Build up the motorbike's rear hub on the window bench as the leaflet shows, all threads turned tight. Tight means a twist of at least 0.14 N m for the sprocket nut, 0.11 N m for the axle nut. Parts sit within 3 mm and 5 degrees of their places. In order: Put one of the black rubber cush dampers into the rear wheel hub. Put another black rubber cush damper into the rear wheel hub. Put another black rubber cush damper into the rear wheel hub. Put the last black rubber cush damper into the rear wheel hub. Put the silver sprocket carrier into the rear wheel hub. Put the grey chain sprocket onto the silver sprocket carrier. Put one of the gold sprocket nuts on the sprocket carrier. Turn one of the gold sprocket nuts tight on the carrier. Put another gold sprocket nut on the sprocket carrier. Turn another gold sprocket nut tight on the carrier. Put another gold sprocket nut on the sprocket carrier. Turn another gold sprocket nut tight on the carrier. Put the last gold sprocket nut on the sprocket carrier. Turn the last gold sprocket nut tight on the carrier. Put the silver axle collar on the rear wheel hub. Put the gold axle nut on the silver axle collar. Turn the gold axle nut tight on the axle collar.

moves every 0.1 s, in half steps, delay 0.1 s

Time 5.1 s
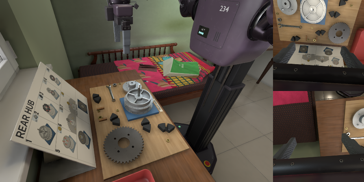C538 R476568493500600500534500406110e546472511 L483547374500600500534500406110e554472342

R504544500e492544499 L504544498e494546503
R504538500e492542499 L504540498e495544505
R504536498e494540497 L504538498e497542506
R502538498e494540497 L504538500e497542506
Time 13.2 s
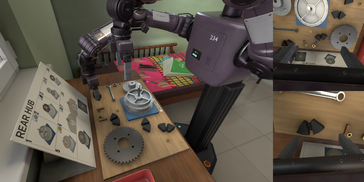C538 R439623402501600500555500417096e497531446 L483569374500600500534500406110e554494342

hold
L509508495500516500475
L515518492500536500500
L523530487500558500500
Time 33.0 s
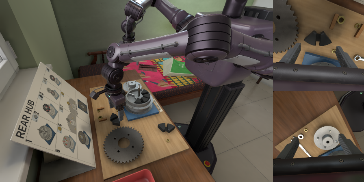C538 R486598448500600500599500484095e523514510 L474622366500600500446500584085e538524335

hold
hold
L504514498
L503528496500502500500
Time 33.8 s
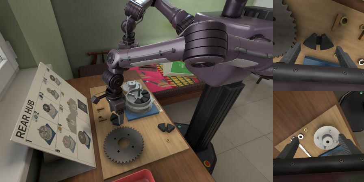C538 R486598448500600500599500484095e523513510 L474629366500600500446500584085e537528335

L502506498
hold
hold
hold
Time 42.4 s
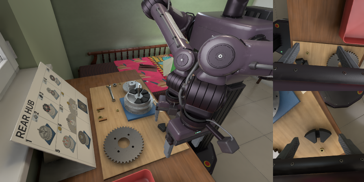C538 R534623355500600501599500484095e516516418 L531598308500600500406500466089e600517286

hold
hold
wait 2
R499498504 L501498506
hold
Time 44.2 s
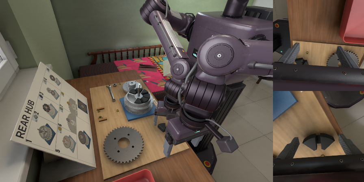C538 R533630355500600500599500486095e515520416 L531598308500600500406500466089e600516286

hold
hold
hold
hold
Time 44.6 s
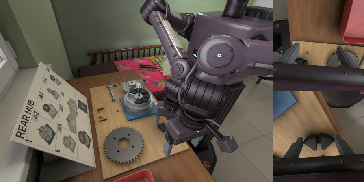C538 R533630355500600500599500486074e515520416 L531598308500600500406500466089e600516286

R502496504
R502486504
R500470502e505480505
R500448502e506468513
R499428504500496500500e507460521
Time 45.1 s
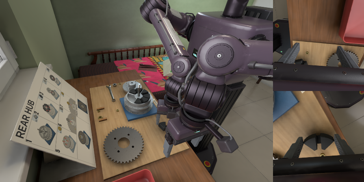C538 R533626355500600500599500486074e515516418 L531598308500600500406500466089e600516286

R491418511500476500500e510450529
R482416518500454500500e515440536
R467418526500436500500e516438546
R452424536500424500500e517440552
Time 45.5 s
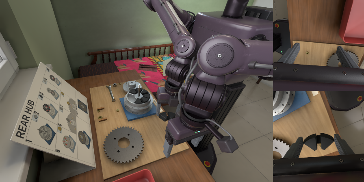C538 R530608358500600499599500511074e518503428 L531598308500600500406500466089e600516286

R437436548502416500500e515446559
R426448555500414500500e517452558
R420456558500412500500
R419460558500412502500
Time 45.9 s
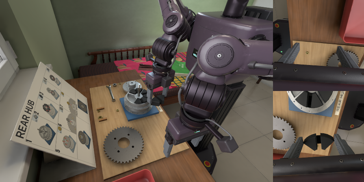C538 R515595368500600499573500568074e522491441 L531598308500600500406500466089e600516286

R421464560500412502500
R421468560500414502500
R424488556500416500500e490502531
R433518548500420500500e459530525
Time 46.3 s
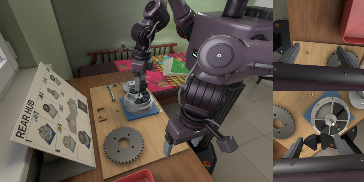C538 R497587381500600499515501599074e524487451 L531598308500600500406500466089e600517286

R456554534500430502500e445548513
R482574514500446502500e444556501
R499566504500470502500e451552494
R502546502e465542496
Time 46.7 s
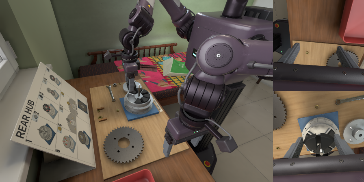C538 R489600387500600500469500595074e512498453 L530598308500600500406500466089e600516286

R504522501e482526498
hold
hold
hold
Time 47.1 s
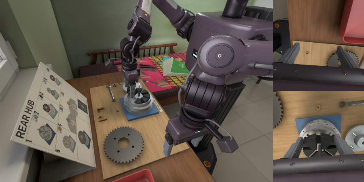C538 R489604386500600500467500594074e510501453 L531598308500600500406500466089e600517286

R500510504
R500520504500500498500
R502524504
R502526502500500500500
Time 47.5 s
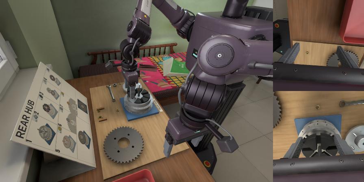C538 R489607387501600500467500594074e509503453 L531598308500600500406500466089e600517286

R502526502
R502522502
R500520504
R500518504
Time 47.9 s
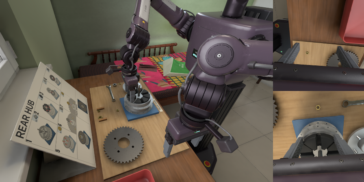C538 R489613386500600500467500594074e507506451 L531598308500600500406500466089e600517286

Re492514497
R502502502
hold
hold
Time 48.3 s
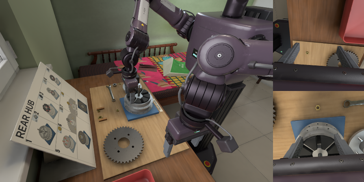C538 R489615386500600500467500594074e506507451 L531598308500600500406500466089e600517286

R502500504500500500515
hold
hold
hold
hold
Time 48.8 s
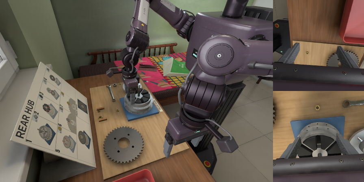C538 R489615387500600500467500594089e506507451 L531598308500600500406500466089e600517286

hold
R502488502
R500464502
R501436506
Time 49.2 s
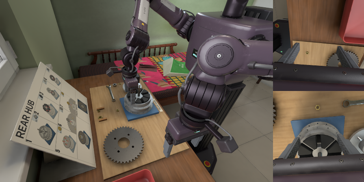C538 R489611386500600500467500594089e507506452 L531598308500600500406500466089e600517286

R501416512
R502422536500500500479
R505448572
R506478602500498498500
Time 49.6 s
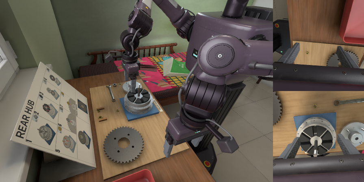C538 R490596395500600500467500594089e512498463 L531598308500600500406500466089e600517286

R506502616e503514604
R507520620e495542609
R508530618e503546604
R508544598e508542582
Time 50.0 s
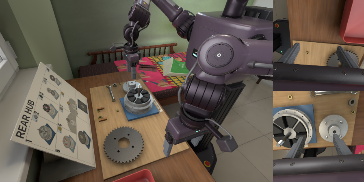C538 R491599420501600499466501594068e513505488 L531598308500600500406500466089e600517286

R506562568e492554553
R505570540502498502500e479560529
R502560516e477548509
R500538504500500500500e484530498
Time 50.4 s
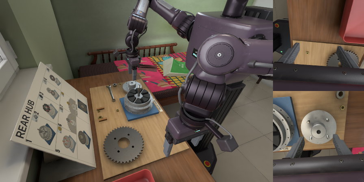C538 R492613430500600500465500594068e511516496 L531598308500600500406500466089e600517286

Re492514497
hold
hold
R502500502
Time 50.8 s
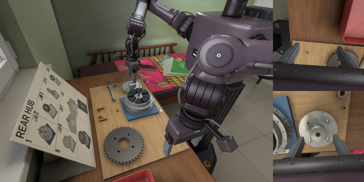C538 R492615430501600500465500594068e510518497 L531598308500600500406500466089e600516286

R502510500
R502528500500502502500
R502538500
R504536500e485530494
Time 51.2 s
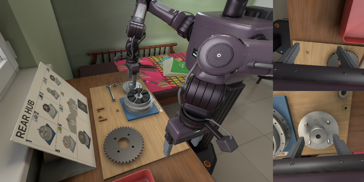C538 R492620430500600500466500594068e508520495 L531598308500600500406500466089e600516286

R502528500e488530497 L502498502
R500520502e492518497
R502512502
hold
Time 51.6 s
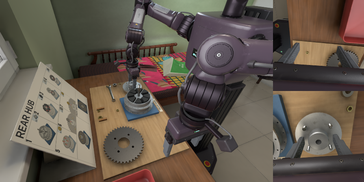C538 R492625430500600500466500594068e506524495 L531598308500600500406500466089e600516286

R502500502
R502500502500500500462
hold
hold
hold
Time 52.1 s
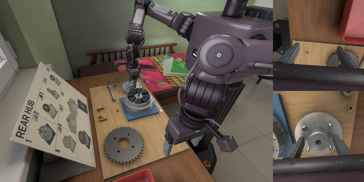C538 R492626430500600500466500594057e506524495 L531598308500600500406500466089e600516286

hold
hold
R500496500
R502484500
R502466500
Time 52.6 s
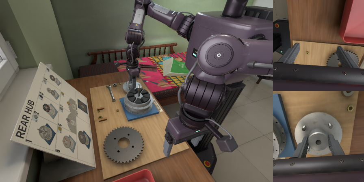C538 R492625430500600500466500594047e507524495 L531598308500600500406500466089e600516286

R502438502
R500414500
R502404500
R503402496e524450497
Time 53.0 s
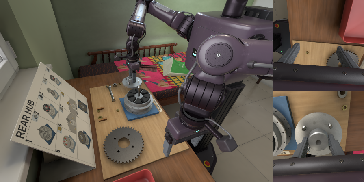C538 R492611430500600500466500594047e511519499 L531598308500600500406500466089e600516286

R506404483e526434481
R510408465e524426465
R515422442e512436446
R521438421e505440427
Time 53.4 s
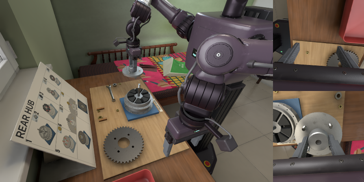C538 R493591424500600500466500594047e515504492 L531598308500600500406500466089e600516286

R523458409e501448413
R524472402e495464410
R524482402e491482408
R523490407e491492412
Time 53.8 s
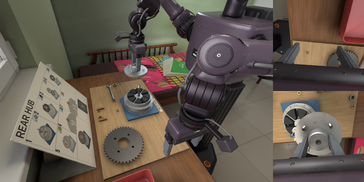C538 R498583404500600501466499594047e515496473 L531598308500600500406500466089e600516286

R518506433e490502433
R512518464e489508459
R505514489e492508481
Re497504494
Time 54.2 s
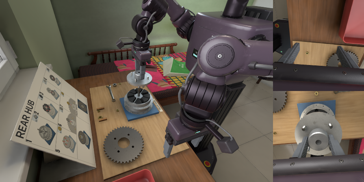C538 R501586390500600501466499594047e513496463 L531598308500600500406500466089e600517286

R500496504
hold
hold
R502500504500502500500
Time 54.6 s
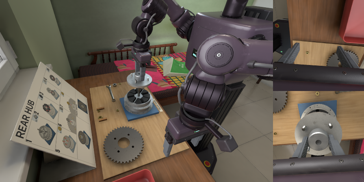C538 R501586390500600500466500594047e513497463 L531598308500600500406500466089e600517286

R503502506
R503510506
R502518504
R502522502
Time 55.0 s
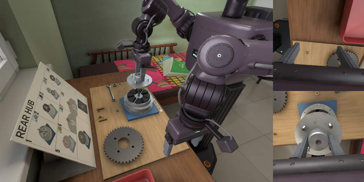C538 R501588391500600500467500594047e512498463 L531598308500600500406500466089e600517286

R502524502
R502536502
R500546502
R502550504
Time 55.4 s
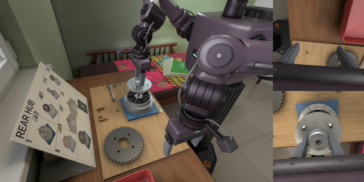C538 R501594390499600501467499594047e510501461 L531598308500600500406500466089e600517286

R502564504e480528486
R502546502e487520492
R502522504e491512493
R502514504e493510495
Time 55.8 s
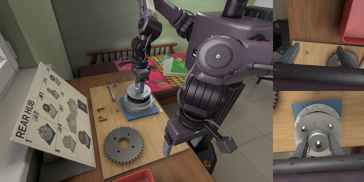C538 R501606391500600501467500594047e506505459 L530598308500600500406500466089e600517286

R502514504e495510493
R502508502e497506494
Re498502496
hold
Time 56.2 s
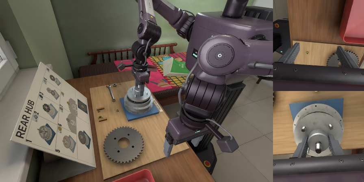C538 R501609391500600500467500594047e506506459 L531598308500600500406500466089e600517286

hold
hold
R502498502
R502502502
R502502502
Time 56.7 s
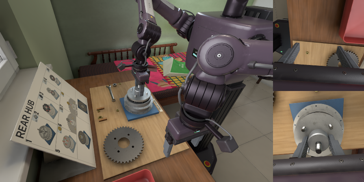C538 R501609391500600500467500594047e505507458 L531598308500600500406500466089e600516286

R502502502
hold
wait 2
R500496502
hold
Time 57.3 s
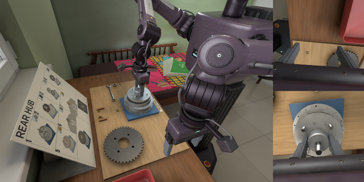C538 R501609390500600500467500594047e505507458 L531598308500600500406500466089e600516286

hold
hold
R502500502500500502516 L490480503
L474470505502500502483
L442494507508500503500
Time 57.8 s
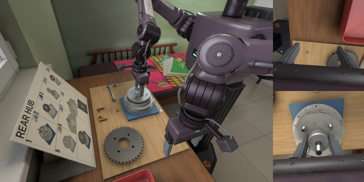C538 R501609390499600500467499594047e505507458 L529595308500600500406500466089e598515287

L412528507513500504500
L398548506515500504500
R500494504 L396556507515500506500e414514523
R502474504500500498500 L402556508515500508500e420532520
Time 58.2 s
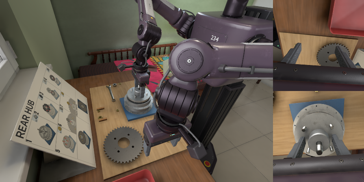C538 R501609390499600501467499594063e505507458 L509602309498599510406501466072e581516291

R502448504498504498500 L415554510513500508500e427548515
R498424496496518499500 L443548511509500507500e449542510
R490418485496538499508 L469538510505500505500
R470444455493562495500 L489522505
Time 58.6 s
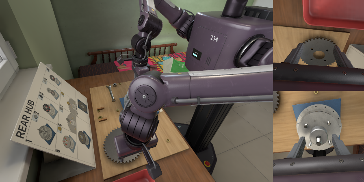C538 R500597389500600498477502597063e509502462 L493614311494598519406501466072e570524293

R451480427491582491500 L498506502
R437512413491592489500
R435532413493594489500
R439542415492594487500e483560424
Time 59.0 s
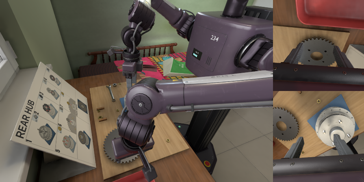C538 R489594373504600491539507592071e504511449 L492616311493598519406500466072e570525293

R446546418492592485500 L502496504500500500500
R461560432492586485500
R478574450494576487500
R491568473497546492500
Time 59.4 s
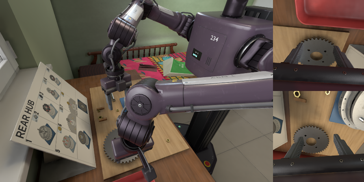C538 R478606356507598483589502546071e501526437 L492616311493598519406500466072e570525293

R501552488498516498500
R503528496
hold
hold
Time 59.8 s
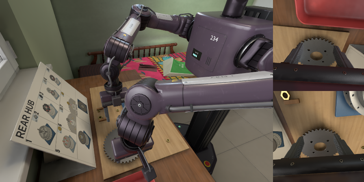C538 R477616353507598481594500533071e501531435 L492616312493598519406500466072e570525293

L502498502
R502502504 L502502502
R502518504 L502516502
R500536504 L502534502
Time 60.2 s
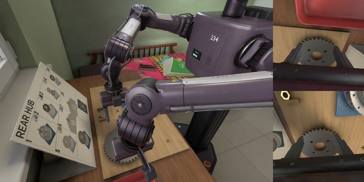C538 R478616353507598481594500533071e501532435 L492616311493598519406500466072e570526293

R500548504 L502546502
R502550504 L502552504
R502546504 L502548504
R502540504 L502540502
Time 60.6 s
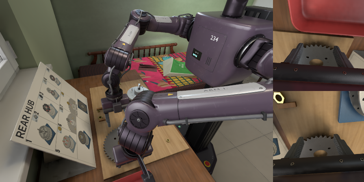C538 R478627353507598481594500533071e500538434 L492627311493598519406500466072e568531293

R502530504e503512490 L502526502
R502520500498500500500e505508489 L502518504e490526501
R505506493 L499508510e492520501
R508500487 L496502519e489508505
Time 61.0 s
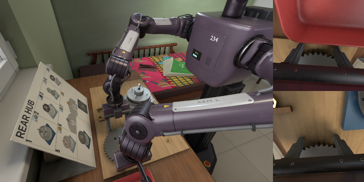C538 R478633353507598480594500533071e500540433 L492633312493598519406500466072e567535292

R508498485 L495498523e485500510
R508498483 L495496523e485502510
R510498483498500500486 L495496523502502500485
hold
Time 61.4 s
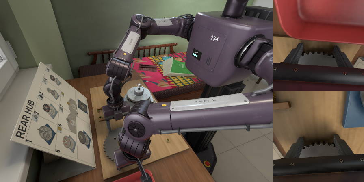C538 R478633351507598482594500533073e501540430 L492633313493598517406500465073e566535293

hold
hold
hold
hold
